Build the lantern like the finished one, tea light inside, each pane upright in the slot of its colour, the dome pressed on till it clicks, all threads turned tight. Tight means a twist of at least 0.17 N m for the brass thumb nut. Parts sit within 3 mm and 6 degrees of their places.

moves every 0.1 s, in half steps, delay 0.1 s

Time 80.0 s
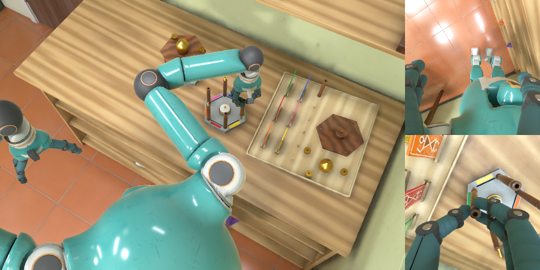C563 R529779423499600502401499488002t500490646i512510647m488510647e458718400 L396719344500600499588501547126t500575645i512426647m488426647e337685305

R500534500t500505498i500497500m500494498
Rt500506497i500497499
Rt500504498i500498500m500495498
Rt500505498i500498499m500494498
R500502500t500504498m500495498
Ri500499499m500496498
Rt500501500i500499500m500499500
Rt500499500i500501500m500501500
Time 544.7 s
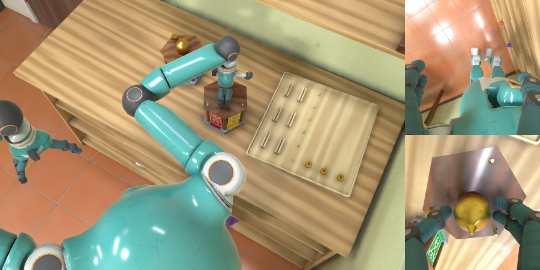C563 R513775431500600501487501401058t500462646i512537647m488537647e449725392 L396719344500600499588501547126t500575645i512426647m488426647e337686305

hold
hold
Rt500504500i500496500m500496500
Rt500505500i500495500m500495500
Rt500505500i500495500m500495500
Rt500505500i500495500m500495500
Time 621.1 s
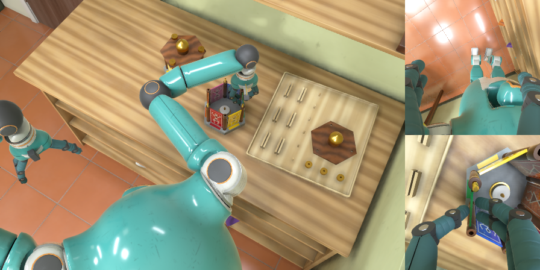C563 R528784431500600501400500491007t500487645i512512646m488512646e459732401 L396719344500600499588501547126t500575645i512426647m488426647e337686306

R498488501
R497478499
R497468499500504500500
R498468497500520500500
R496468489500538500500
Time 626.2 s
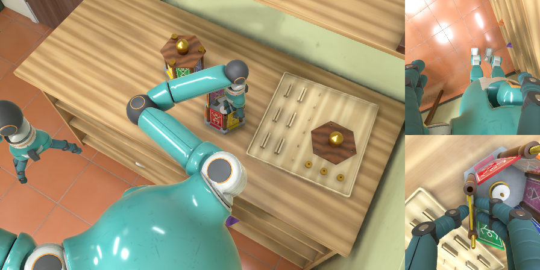C563 R519784417500600500452500588008t500487645i512512646m488512646e449736392 L396719344500600499588501547126t500575645i512426647m488426647e337686306

hold
hold
hold
hold
hold
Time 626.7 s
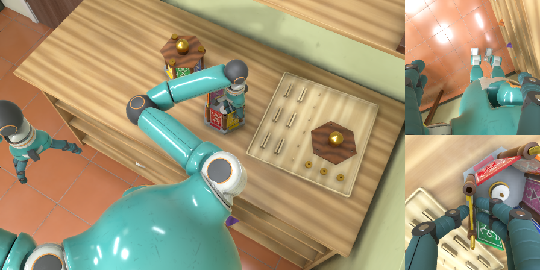C563 R519784417500600500452500588008t500487645i512512646m488512646e449736392 L396719344500600499588501547126t500575645i512426647m488426647e337686306

hold
hold
hold
hold
hold
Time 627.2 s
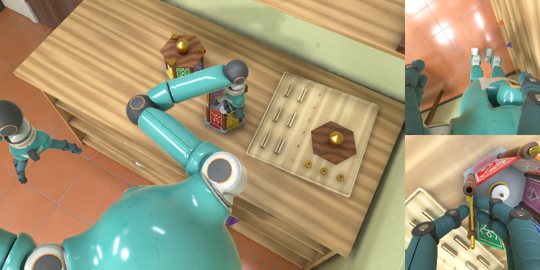C563 R519784417500600500452500588008t500487645i512512646m488512646e449736392 L396719344500600499588501547126t500575645i512426647m488426647e337686306

hold
hold
hold
hold
hold
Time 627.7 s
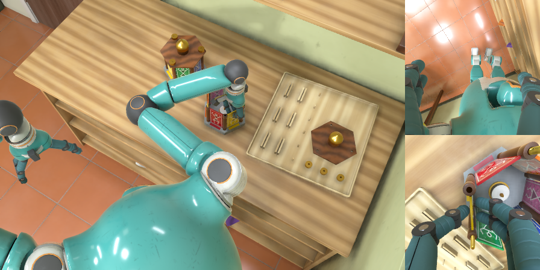C563 R519784417500600500452500588008t500487645i512512646m488512646e449736392 L396719344500600499588501547126t500575645i512426647m488426647e337686306

hold
hold
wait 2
R502494499
R502488499
R502478499
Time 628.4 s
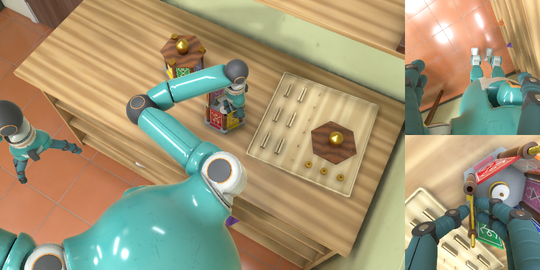C563 R520782417500600500452500588008t500487645i512512646m488512646e449735392 L396719344500600499588501547126t500575645i512426647m488426647e337686306

R502470499500498500500e499474503
R501468502500486500500
R503470505500472500500
R510466513497452499500
R519462524498436501500
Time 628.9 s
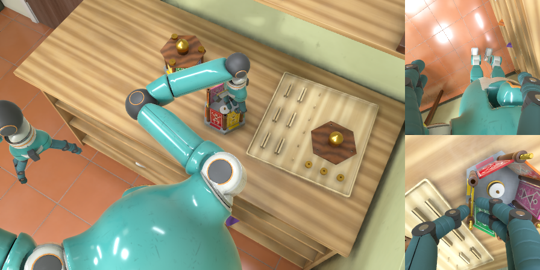C563 R521774418500600500435500576008t500487645i512512646m488512646e451729394 L396719344500600499588501547126t500575645i512426647m488426647e337686305

R524470530500432500500
R526486533500432500500
R527508535500430500500e527490523
R526526533500430500500
R520526526500444500500
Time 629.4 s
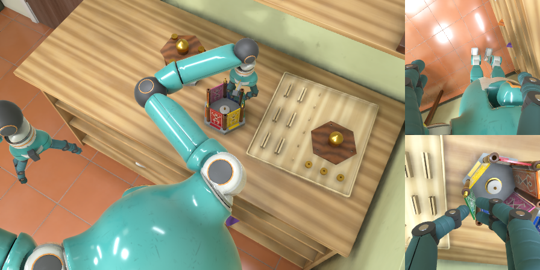C563 R527773427500600499402500521008t500487645i512512646m488512646e458725401 L396719344500600499588501547126t500575645i512426647m488426647e337686305

R515520517500462500500
R507510508502480499500
hold
hold
R500506496500500500500
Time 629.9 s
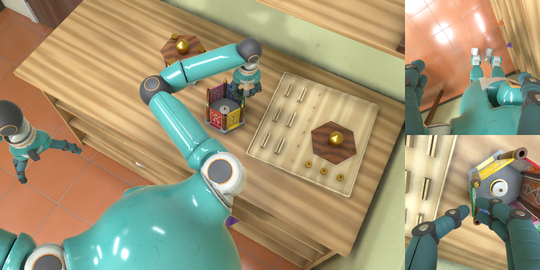C563 R529775429500600500400500503008t500487645i512512646m488512646e460727402 L396719344500600499588501547126t500575645i512426647m488426647e337686305

R501512490
R499516491
R500518496
R499520498
R500520500
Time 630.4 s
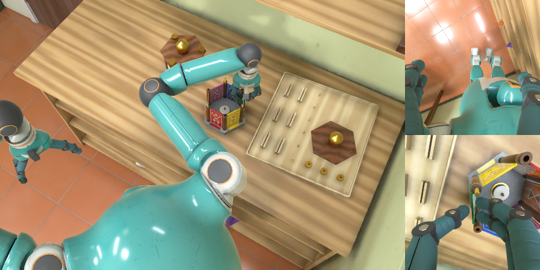C563 R529780428500600500400500503008t500487645i512512646m488512646e459730401 L396719344500600499588501547126t500575645i512426647m488426647e337686306

R498518501502506499500
R496516500500512500500
R493514500500520500500
R494510501500524500500
R496504500500526500500
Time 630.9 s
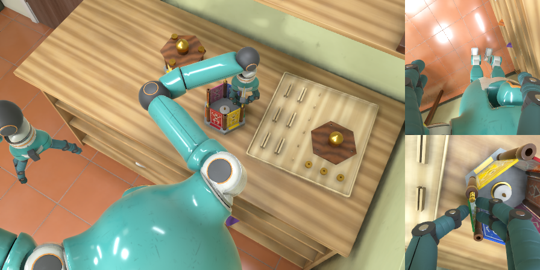C563 R528784428501600500402501518008t500487645i512512646m488512646e458732400 L396719344500600499588501547126t500575645i512426647m488426647e337686306

R496500500500528500500
R496500500500526500500
R496500500500524500500
R497500499500522500500
R498500501500520500500
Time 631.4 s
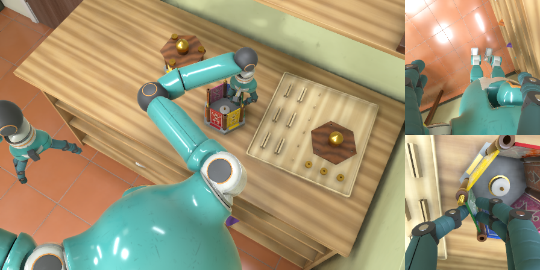C563 R527784428501600500408501539008t500487645i512512646m488512646e458732400 L396719344500600499588501547126t500575645i512426647m488426647e337686306

R498500501500516500500
R500500500500514500500
R500500500500512500500
R500500500500510500500
R500500500500506500500m500499500
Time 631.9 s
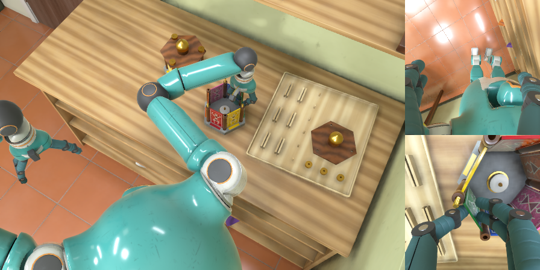C563 R527784428501600500414501551008t500487645i512512646m488513646e457732400 L396719344500600499588501547126t500575645i512426647m488426647e337686306

Rt500500501m500499501
Rm500498501
Rm500498500
R500500500500502500500t500501500
R500500500500504500500m500498499
R501500502500506500500
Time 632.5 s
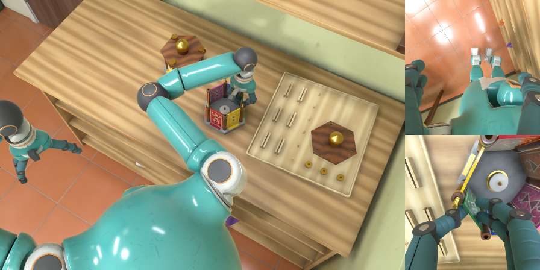C563 R527784428501600500415501552009t500486646i512512646m488513647e457732400 L396719344500600499588501547126t500575645i512426647m488426647e337686306

R501500502500506500500t500502499
R500502500500506500500
hold
R500500500500502500500t500502499m500497499
hold
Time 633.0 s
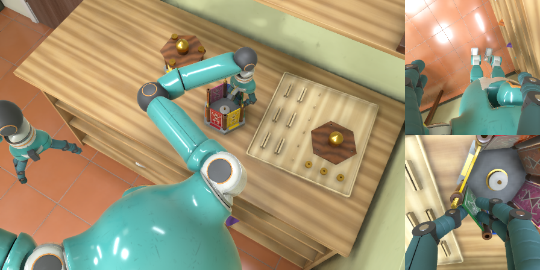C563 R527784428501600500417501556009t500486646i512512646m488513647e457732400 L396719344500600499588501547126t500575645i512426647m488426647e337686306

Rm500497498
hold
R500500500500498500500m500496498
R500500500500494500500t500503499
R500500500500492500500
R502500499500494500500
R502500499500494500500
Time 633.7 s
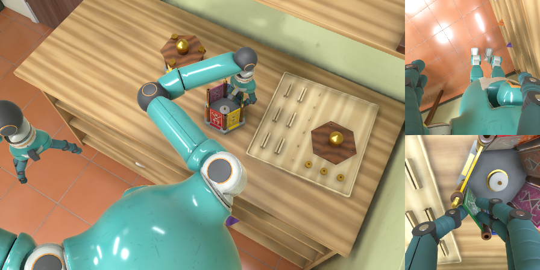C563 R527784428501600500414501552008t500487646i512512646m488513646e458732400 L396719344500600499588501547126t500575645i512426647m488426647e337686306

R500500500500494500500t500502499m500496499
R500500500500494500500
R500500500500492500500m500496499
R500500500500492500500t500502499m500496499
R500500500500494500500
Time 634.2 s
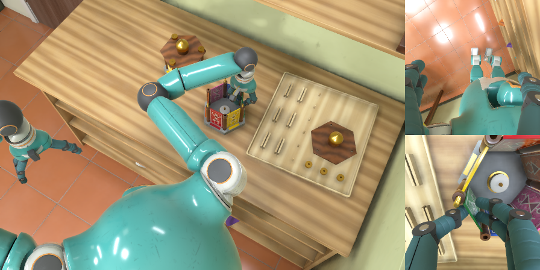C563 R527784428501600500411501546007t500487645i512512646m488512646e458732400 L396719344500600499588501547126t500575645i512426647m488426647e337686306

R500500500500494500500
R502500499500490500500
R502500499500488500500
R502500499500488500500
R500500500500484500500
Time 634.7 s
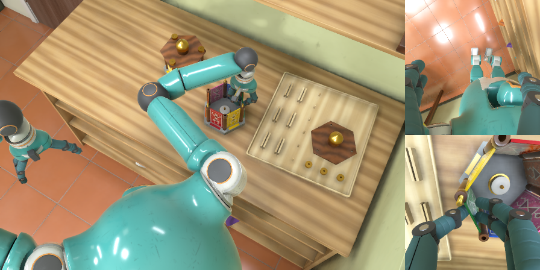C563 R527784428501600500408501539007t500488645i512512646m488511646e458733400 L396719344500600499588501547126t500575645i512426647m488426647e337686306

R500500500500478500500m500498499
R502500499500474500500t500501499
R502498499500476500500t500501500m500499500
R501498502500486500500t500499500
R500500500500494500500m500501500
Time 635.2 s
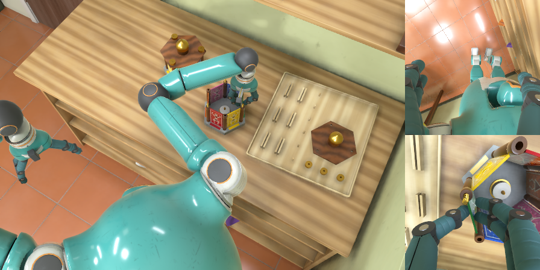C563 R528784428501600500402501519005t500488645i512512646m488510646e458733400 L396719344500600499588501547126t500575645i512426647m488426647e337686306

Rm500502500
Rt500499500
R500500500500502500500t500500501
R498500501500508500500t500500501
R498500501500514500500
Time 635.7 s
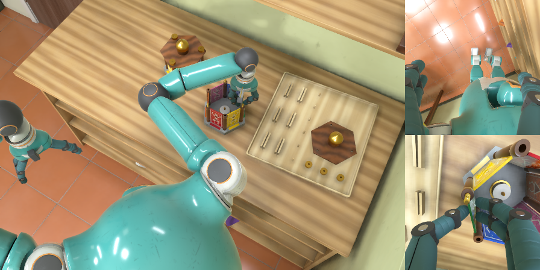C563 R528784428501600500402501520007t500487645i512512646m488512646e458733400 L396719344500600499588501547126t500575645i512426647m488426647e337686306

R498500501500518500500e497492499
R498500501500520500500
R498500501500520500500
R498500501500518500500
R498500501500516500500
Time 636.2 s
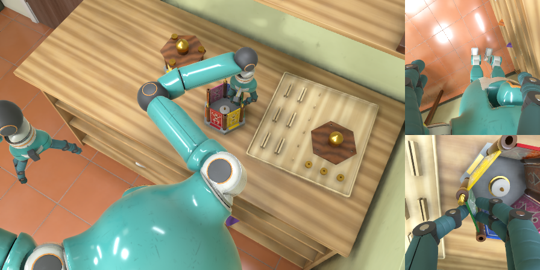C563 R527784428501600500407501537007t500487646i512512646m488512646e458732400 L396719344500600499588501547126t500575645i512426647m488426647e337686306

R497500499500516500500
R499500498500514500500
R500500500500512500500
hold
hold
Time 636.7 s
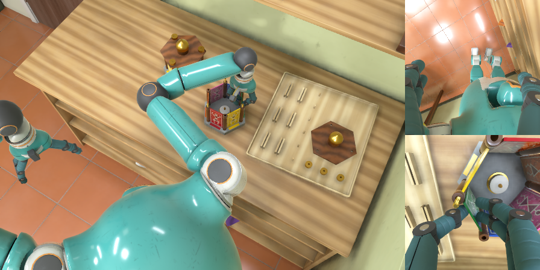C563 R527784428501600500412501548008t500487646i512512646m488512646e457732400 L396719344500600499588501547126t500575645i512426647m488426647e337686306

R500500500500496500500t500500499m500499500
R500500500500492500500m500499501
R500500500500492500500
R500500500500492500500
R502500499500490500500
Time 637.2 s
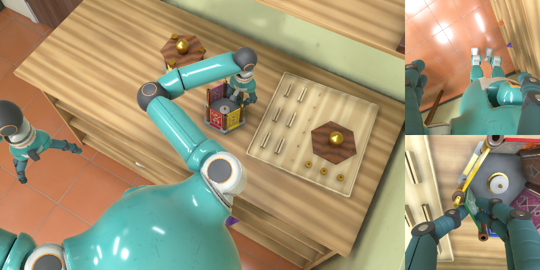C563 R527784428501600500410501543008t500486645i512512646m488512647e457732400 L396719344500600499588501547126t500575645i512426647m488426647e337686306

R502500499500490500500m500500499
R500500500500492500500
R500500500500492500500
R500500500500494500500
hold
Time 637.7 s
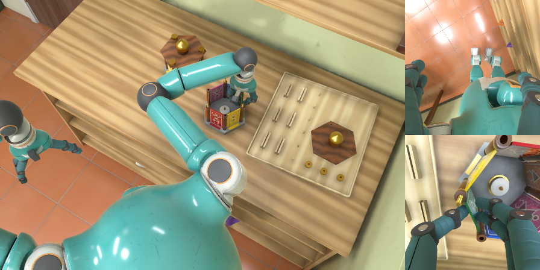C563 R527784428501600500406501535008t500487645i512512646m488512646e457732400 L396719344500600499588501547126t500575645i512426647m488426647e337686306

hold
R500500500500498500500
R502500499500494500500
R502500499500492500500
R500500500500494500500
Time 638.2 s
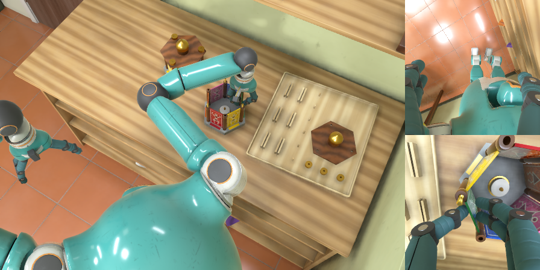C563 R527784428501600500405501531008t500487645i512512646m488512646e458732400 L396719344500600499588501547126t500575645i512426647m488426647e337686306

R500500500500494500500
R500500500500490500500
R502500499500490500500
R503500501500490500500
R501500502500490500500
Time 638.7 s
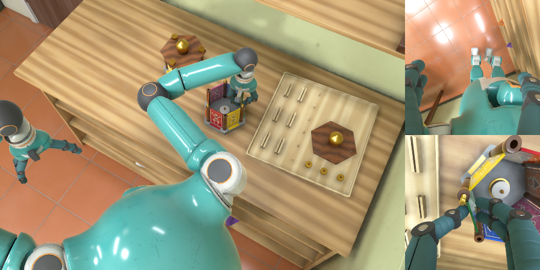C563 R527784428501600500403501524008t500487645i512512646m488512646e458732400 L396719344500600499588501547126t500575645i512426647m488426647e337686306

R500500500500488500500
R500500500500484500500
R502500499500484500500
R502500499500490500500
hold
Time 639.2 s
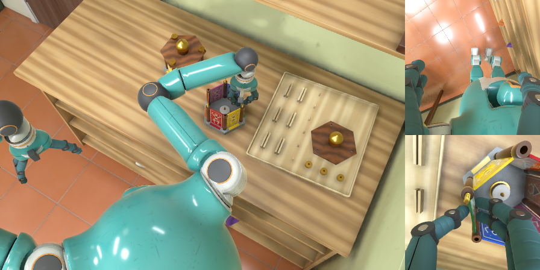C563 R528784428501600500401501512008t500487645i512512646m488512646e458732400 L396719344500600499588501547126t500575645i512426647m488426647e337686306

hold
hold
hold
hold
hold
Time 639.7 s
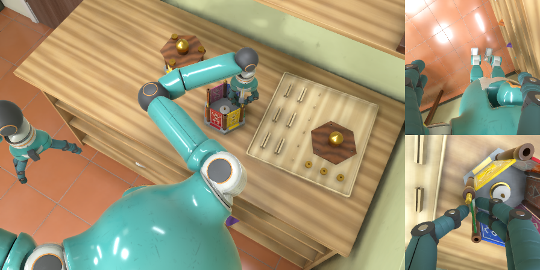C563 R528784428501600500401501512008t500487645i512512646m488512646e458732400 L396719344500600499588501547126t500575645i512426647m488426647e337686306

hold
hold
hold
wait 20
R498496501
R498490501
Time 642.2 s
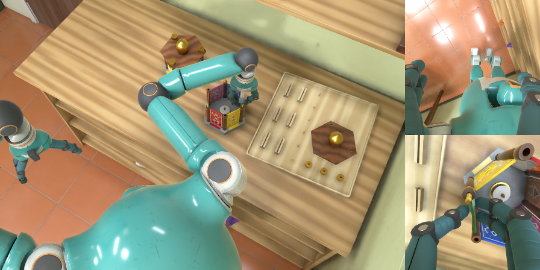C563 R528784428501600500401501512008t500487645i512512646m488512646e458732400 L396719344500600499588501547126t500575645i512426647m488426647e337686306

R500482500
R500476500
R500466500
R500458500
R500460500
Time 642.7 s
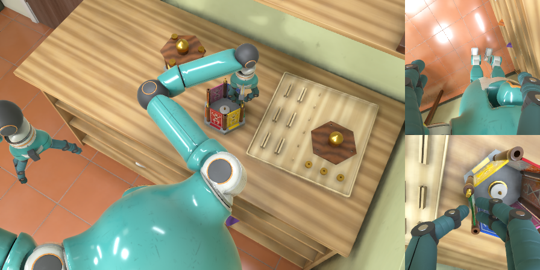C563 R528777428501600500401501512008t500487645i512512646m488512646e458728401 L396719344500600499588501547126t500575645i512426647m488426647e337686306

R500468500
R500480500
hold
hold
hold
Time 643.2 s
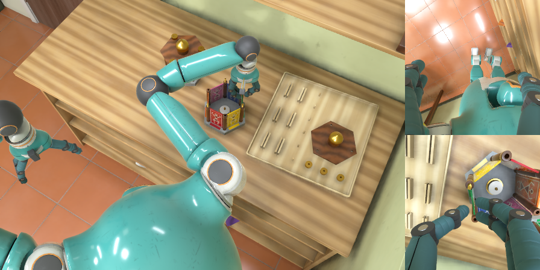C563 R527771428501600500401501512008t500487645i512512646m488512646e458725401 L396719344500600499588501547126t500575645i512426647m488426647e337686306

R501486502500498500500t500491500i500509500m500509500
R504474500t500483500i500518500m500518500
R519476493500494500500t500476500i500524500m500524500
R540486486500488500500
R571502475500482500500e550484531
